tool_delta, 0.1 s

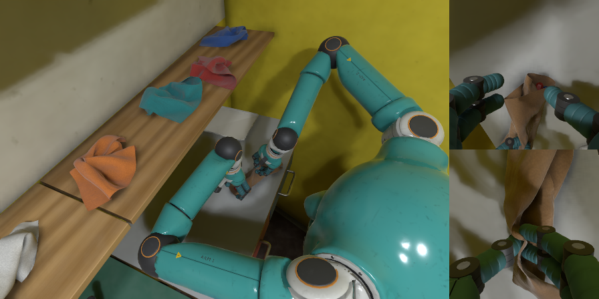R 73 772 651, -28 91 30, 61 41 -68, 0, tips 0 -8 147, 12 3 148, -12 3 148. L -24 738 538, 2 98 18, -74 -11 66, 40, tips 0 29 146, 12 -28 147, -12 -28 146. Base. Camera 1659, -5 71 70, 100 7 0

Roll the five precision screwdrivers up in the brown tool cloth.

R500481498494499499501t500511495i500492497m500491496 L500500500t500500499i500500500m500500500 B500500500
